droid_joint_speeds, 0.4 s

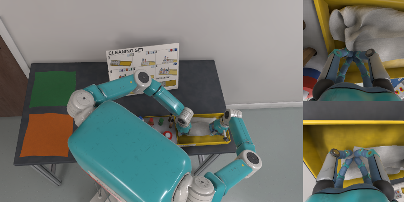R joints 59 36 -71 64 85 -73 -52, 507 -220 821, -13 15 -98, 7 99 14, 11, tips 0 -13 121, 12 0 120, 0 12 121, -11 0 120. L joints 77 4 -96 71 -105 59 87, 397 -79 820, 8 -11 -99, 100 -1 9, 0, tips 0 6 118, 9 0 119, 0 -8 119, -5 0 118. Torso joints 521. Base. Camera -219 -175 2167, 43 23 -87, 59 -80 8

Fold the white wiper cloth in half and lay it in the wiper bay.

[0.00, -0.01, 0.00, -0.03, 0.00, 0.00, -0.02, 1.00, 0.000, 0.016, -0.005, -0.020, 0.000, -0.009, 0.000, -0.019, -0.008, 0.020, 0.000, -0.007, 0.00, 0.00, 0.00, 0.00, 0.00, 0.00, 0.00, 1.00, 0.000, 0.000, 0.000, 0.000, 0.000, 0.000, 0.000, 0.000, 0.000, 0.000, 0.000, 0.000, 0.000, 0.000, 0.000, 0.000]
